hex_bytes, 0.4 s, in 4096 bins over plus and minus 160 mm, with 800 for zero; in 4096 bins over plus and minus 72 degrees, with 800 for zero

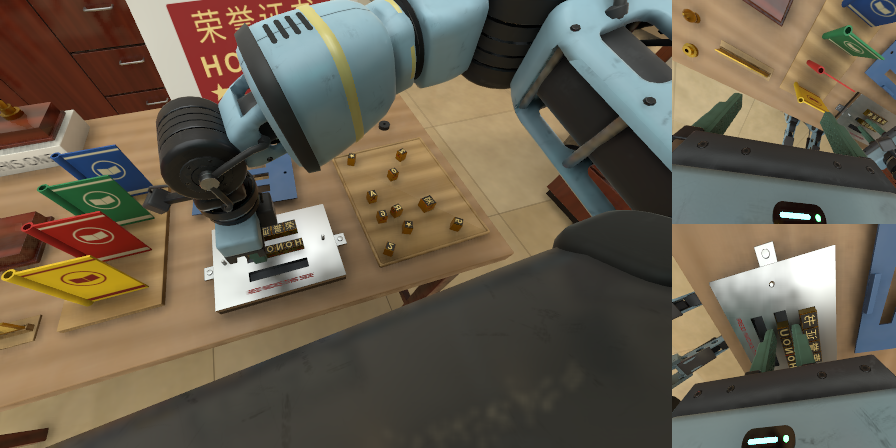R -127 377 189, -1 100 1, -27 -1 96, 23. L -437 194 105, 0 100 0, 85 0 53, 110. Base. Head -20 58. Camera 427, 0 85 53, 100 0 0

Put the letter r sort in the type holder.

51C86A77D8088009D7C9D800800800800800800000800800800800800
